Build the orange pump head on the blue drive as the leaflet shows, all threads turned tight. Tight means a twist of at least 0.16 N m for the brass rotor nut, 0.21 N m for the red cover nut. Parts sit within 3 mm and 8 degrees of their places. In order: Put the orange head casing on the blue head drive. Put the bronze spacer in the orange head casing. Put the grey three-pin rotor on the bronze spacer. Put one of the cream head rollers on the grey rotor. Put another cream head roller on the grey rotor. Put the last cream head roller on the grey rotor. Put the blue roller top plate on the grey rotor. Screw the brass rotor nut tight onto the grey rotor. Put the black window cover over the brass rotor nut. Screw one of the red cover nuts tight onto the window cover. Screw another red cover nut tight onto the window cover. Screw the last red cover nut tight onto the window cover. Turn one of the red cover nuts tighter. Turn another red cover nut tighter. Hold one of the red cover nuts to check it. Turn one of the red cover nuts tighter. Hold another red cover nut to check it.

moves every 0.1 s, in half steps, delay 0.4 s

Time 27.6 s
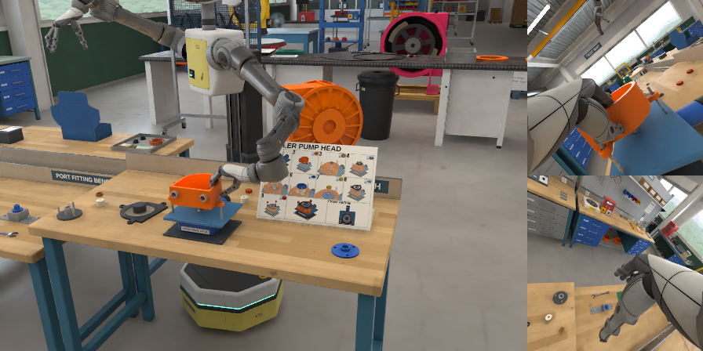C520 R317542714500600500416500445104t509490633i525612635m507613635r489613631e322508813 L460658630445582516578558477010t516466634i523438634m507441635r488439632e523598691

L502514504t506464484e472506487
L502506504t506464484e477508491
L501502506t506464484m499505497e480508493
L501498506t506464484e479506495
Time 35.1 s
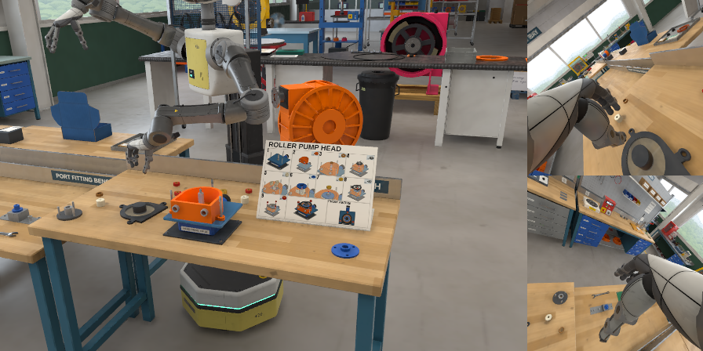C520 R316542714500600500416500445104t509490633i525612635m507613635r489613631e323508813 L377652683480597515579525444044t514479634i525419635m506419635r489457571e490593672

L413536560493510492500
L414538558492508494500
L415540557492508494500
L419544555492510494500
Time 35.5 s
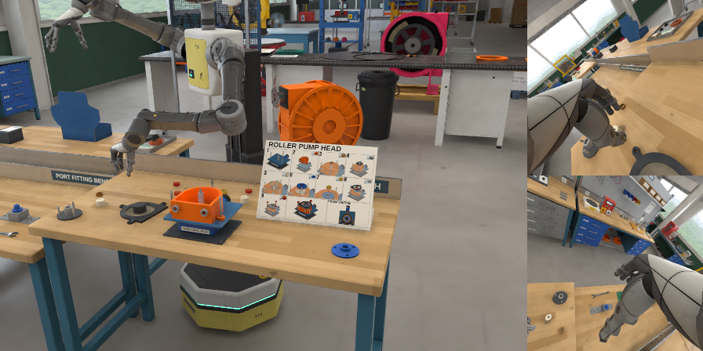C520 R316542714500600500416500445104t509490633i525612635m507613635r489613631e323508813 L357659695487598511575517436044t514479634i525419635m506419635r489457571e468603673

L422546554491510496500
L431548546491508496500
L448548536492508494500
L467544525
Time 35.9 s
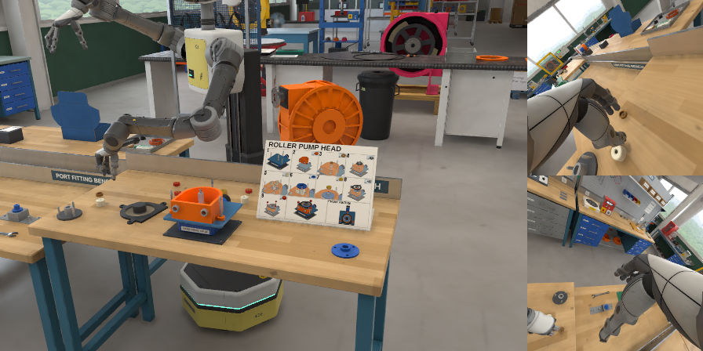C520 R316542714500600500416500445104t509490633i525612635m507613635r489613631e323508813 L338668707494600507571509430044t514479634i525419635m506419635r489457571e444609680

L486536512496502499500
L499524504
L504510501499500502500
hold
